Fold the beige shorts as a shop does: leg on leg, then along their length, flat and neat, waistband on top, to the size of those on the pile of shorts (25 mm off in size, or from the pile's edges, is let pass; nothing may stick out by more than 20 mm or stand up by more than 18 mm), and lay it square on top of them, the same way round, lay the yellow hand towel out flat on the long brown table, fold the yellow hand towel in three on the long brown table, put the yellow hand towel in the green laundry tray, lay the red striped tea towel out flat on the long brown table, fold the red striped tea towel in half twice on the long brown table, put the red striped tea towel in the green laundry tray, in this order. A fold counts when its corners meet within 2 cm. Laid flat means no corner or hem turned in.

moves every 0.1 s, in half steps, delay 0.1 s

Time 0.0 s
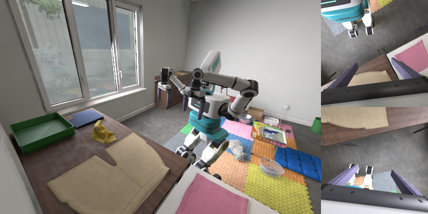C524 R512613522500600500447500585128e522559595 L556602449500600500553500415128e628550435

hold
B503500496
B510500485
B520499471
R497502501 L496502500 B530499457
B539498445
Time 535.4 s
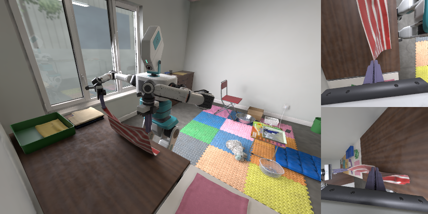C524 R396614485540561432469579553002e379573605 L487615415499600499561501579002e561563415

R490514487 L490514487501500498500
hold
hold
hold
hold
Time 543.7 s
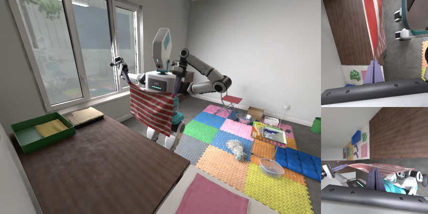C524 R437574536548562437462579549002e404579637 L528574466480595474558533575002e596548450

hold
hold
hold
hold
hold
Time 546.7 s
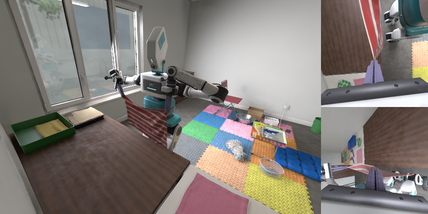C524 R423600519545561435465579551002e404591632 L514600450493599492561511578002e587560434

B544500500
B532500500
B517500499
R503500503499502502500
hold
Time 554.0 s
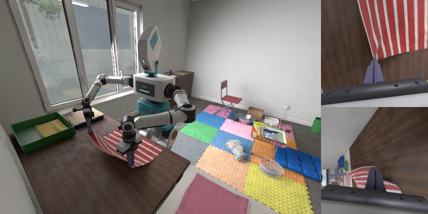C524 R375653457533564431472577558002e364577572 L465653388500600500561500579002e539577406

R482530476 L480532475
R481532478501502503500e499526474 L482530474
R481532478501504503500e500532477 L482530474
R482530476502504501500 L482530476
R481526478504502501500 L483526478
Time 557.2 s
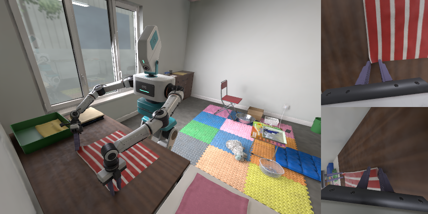C524 R360674436529571436471571564033e367594542 L449675366500600500561500579033e505591413

R495492513500500500504 L500484500497500503504
R494492517 L500482500
R494492517500500500503 L500482500497500503503
R492492514 L499482502497500503500
R494490515502502501500 L502480501497500503500
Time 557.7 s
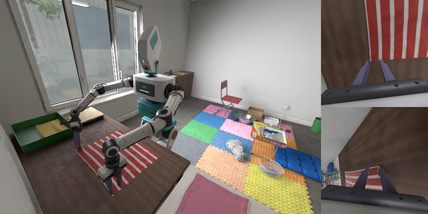C524 R359671440529571436471571564040e366593546 L449671366498600497561504579040e510588411

R498482516506506500500 L504478506497500503500
R502474518511512500504 L509474510497500503504
R503470520513514501500 L511472511497500503500
R503470520515514501500 L508472512497500503500
R503470520515514501500 L508474512497500501500
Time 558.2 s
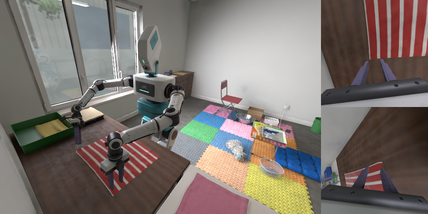C524 R359665445523576439476565572044e364585551 L450664368495600493561509579044e518584408

R504470517515514501504 L508474512497500501504
R504470519515514501500 L510474513497500503500
R504470519515514501500e503448499 L510474513e525480497
R504470519515514501500 L508474512497500503500
R502472518515512501500 L506476511
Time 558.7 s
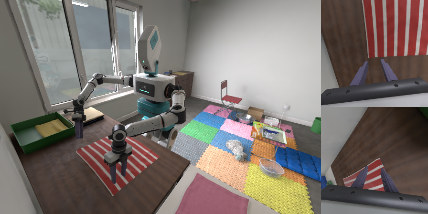C524 R359657450514584447486554583048e364571553 L453657371493599490561513579048e526580406

R502484511508508501500 L506484507
R501496503502502501503 L501494503500500500503
hold
hold
hold
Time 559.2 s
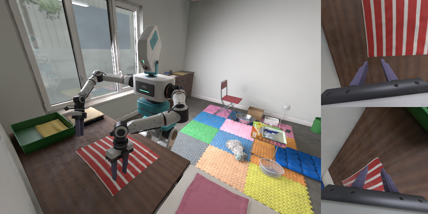C524 R360654452511586451490550586049e364565553 L454654373492599489560514578051e530578406

hold
R500500500
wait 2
B497500500
B489500500
B478500501
B466500501
B457500502
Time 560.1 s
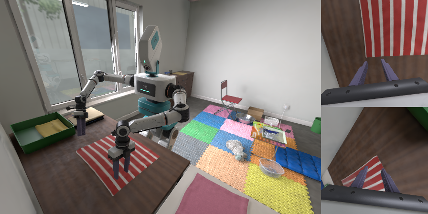C524 R362654455511587451490550586051e367565556 L457654376492599489560514579051e532578409

B449500502
B442500502
B438500502
B436500502
B436500502
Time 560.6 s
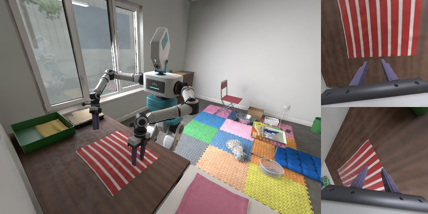C524 R381654477511586451489550586051e385565578 L476654399492599489560514579051e551578432

B437500502
B441500502
B448500502
B456500502
B465500501
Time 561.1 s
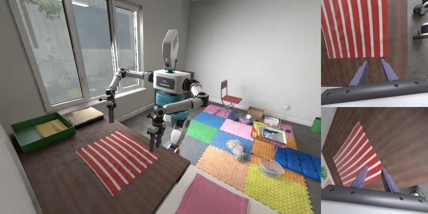C524 R403654502511586451488550586051e406565603 L498654425492599488559514579051e573578459

B475500500
B487500500
hold
hold
hold
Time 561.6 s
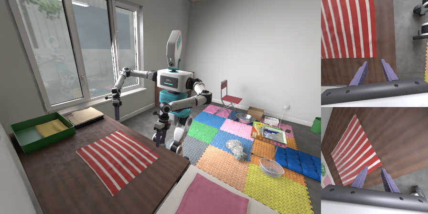C524 R410654511511586451488550586051e413565612 L506654433492599488559514580051e581578468

hold
hold
hold
hold
R500498500
Re501504503 L500498500e500504500
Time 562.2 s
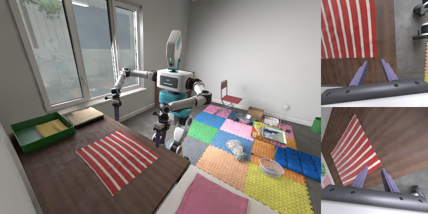C524 R410654511512586451488550586051e413565612 L506654433492599489559514580051e581578468

Le500510500
Re500510504 Le502510501
Re502516507 Le501510498
Re501520509 Le502516501
R500498500e501518509 Le502518501
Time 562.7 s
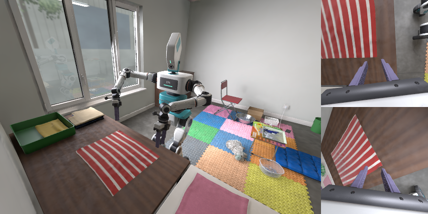C524 R410654511511586451488550586051e413568613 L506654433492599489559514580051e581580468

Re502518507 Le500518500
Re502520507 Le501520503
Re502520505 Le500518500
Re502520505 Le500520500
Re502520505 Le499518502
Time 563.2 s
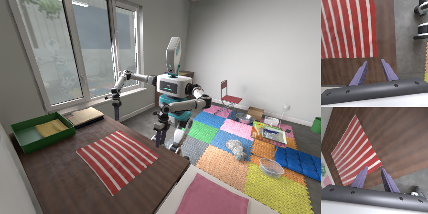C524 R410654511511586451488550586051e413573615 L506654433492599488559514580051e581585468

Re502522505 Le499518502
Re502524505 Le497520501
Re502522505 Le497520501
Re503520503 Le497520501
Re503522503 Le497520501
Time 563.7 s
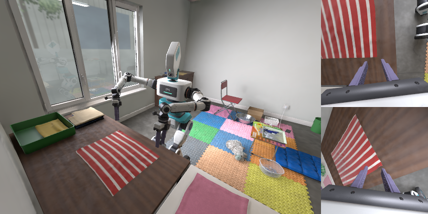C524 R410654511511586451488550586051e414579616 L506654433492599489559514580051e581591468

Re503522503 Le497520503
Re505522504 Le497520503
R500502500e506524502 L500500500e497522503
Re504520501 Le497518503
hold
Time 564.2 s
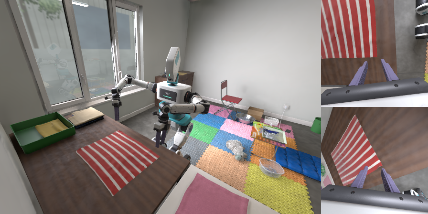C524 R410654511511586451488550586051e415586617 L506654433492599489559514580051e580597469

Re500506500 L500502500e498504499
hold
hold
L500500500
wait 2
R504508501507510498509 L502508505501500498509
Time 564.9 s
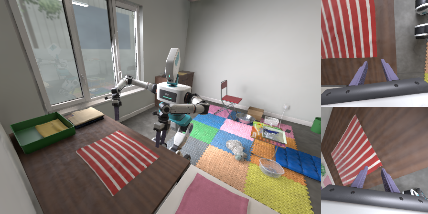C524 R410654511511586451488550586051e415587617 L506654433492599489559514580051e580598469

R508516501514522497518 L503516510503500499518
R510518502516526498500e506490474 L505520510503500499500
R510518502516526498528e505496476 L504518512503500499528
R509520504516526498500e507490471 L504518512503502497500
R510518502516526498521e510482468 L505518510503502497510
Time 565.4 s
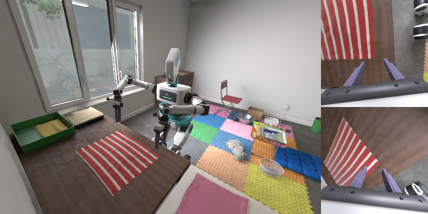C524 R412658511505592461508539592078e417584611 L506658436493599491559512580079e581600469

R512518502516526498500e509488465 L504518512503500499500
R510518502516524498510e507498466 L504518512503500499509
R510518502516524498500 L505518510503500497500
R510518502516526498510 L503518510503500497510
R510518502516526498500 L504518512503502499500
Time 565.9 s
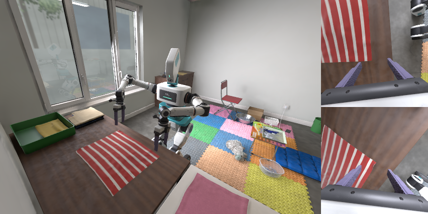C524 R415662512500596474529525592099e419582603 L508663439495600493560508580098e581601468

R512518502516524498509 L504518512503502499510
R509518504516524498500e511506461 L505518510503500497500
R509518504516526498510 L504518512503500497510
R510518502516526498500 L504518512503500499500
R510516502516524498500e510512463 L505516510503500499500
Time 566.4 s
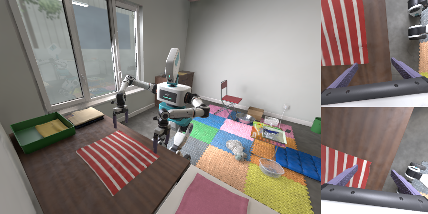C524 R418667513497599489552510585128e422582593 L508668442497600496561505579128e582603468

R506512500509514499500e503512480 L502510505
hold
R500500500500500500500
R500498500
hold
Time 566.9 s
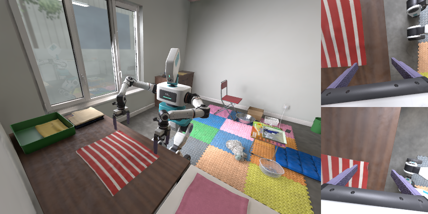C524 R419670513498600497561504579128e424584588 L509670443498600497561504579128e582604468

hold
R498500499
L498500499
R498500499
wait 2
R501512503501500498500 L500514500503500499500
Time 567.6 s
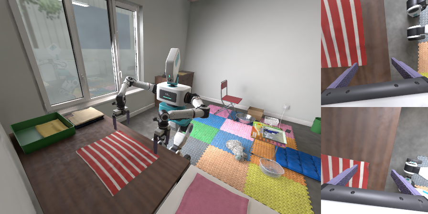C524 R419670513498600497561504579128e424584588 L509670443498600497561504579128e582604468

R503526508503500497500 L500526500503500497500
R503530508 L502530501503500497500
R503528508503500497500 L502528501503500497500
R502522505503500499500 L500522500
R501518503 L497518501
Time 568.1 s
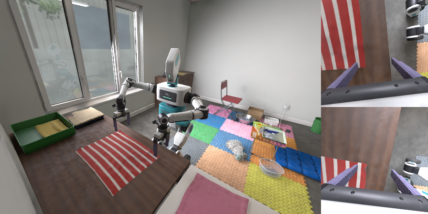C524 R420675514500600499561501579128e423587587 L509676443500600500561500579128e580607468

R501516503 L500514500499500502500
R501514503497500501500 L502512501
R504510506 L504510506497500503500
R508508512497500501500e492502516 L508508512497500503500
R511508515497500503500e489504524 L511506515497500503500
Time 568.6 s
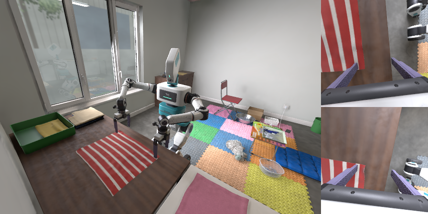C524 R420679515499600498561502579128e422588588 L509679444499600498561502579128e581608468

R511508515e490506520 L513506516497500501500
R511506515499500502500e492506516 L513506516497500501500
R511508515497500503500e493498519 L511506515497500503500
R511510517494500504500e492496525 L514508514494500504500
R512512518492500505500e489504528 L514510514491500507500
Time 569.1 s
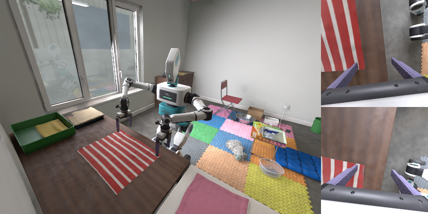C524 R423680518495600493561509579128e420588593 L512680448495600494561508579128e589608468

R512512518491500507500e488506530 L513512516490500509500
R512512518490500509500e489506528 L512512518490500509500
R512514518490500509500e489510528 L514512518489500506500
R513514516489500506500e490514526 L514512518489500506500
R512512518491500507500e490514526 L513512516490500509500
